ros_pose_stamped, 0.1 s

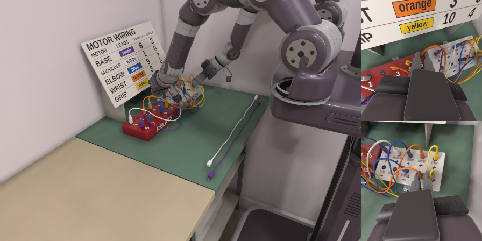R 544 -184 75, 69 24 -69, 34 -94 1, 11. L 613 36 108, 64 -36 -68, -48 -88 1, 11. Base. Camera 17 814 565, 45 -72 -53, -86 -50 -4
right_pose: {position: {x: 0.5442, y: -0.1842, z: 0.0752}, orientation: {x: -0.904, y: -0.160, z: -0.390, w: 0.064}}
right_gripper: {position: 0.0109}
left_pose: {position: {x: 0.6133, y: 0.0361, z: 0.1083}, orientation: {x: 0.889, y: -0.226, z: 0.385, w: 0.102}}
left_gripper: {position: 0.0109}
base: {forward: 0.0000, left: 0.0000, turn_left: 0.000}

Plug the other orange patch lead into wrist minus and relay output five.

right_pose: {position: {x: 0.5379, y: -0.1928, z: 0.0752}, orientation: {x: -0.906, y: -0.160, z: -0.388, w: 0.063}}
right_gripper: {position: 0.0000}
left_pose: {position: {x: 0.6133, y: 0.0355, z: 0.1026}, orientation: {x: 0.889, y: -0.226, z: 0.385, w: 0.102}}
left_gripper: {position: 0.0000}
base: {forward: 0.0001, left: 0.0000, turn_left: 0.000}
